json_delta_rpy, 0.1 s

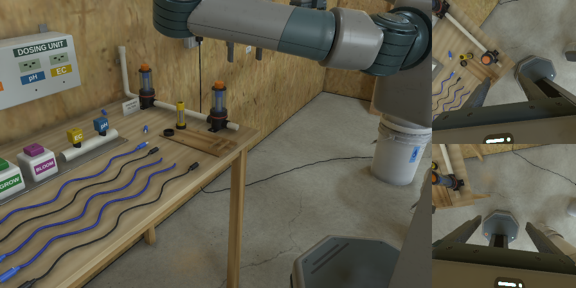R 442 13 1037, 0 0 -100, 0 -100 0, 128. L 466 256 1032, 0 0 -100, -36 -93 0, 80. Base. Camera -275 974 1294, 68 -56 -48, -63 -78 1

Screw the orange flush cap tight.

{"done": true}
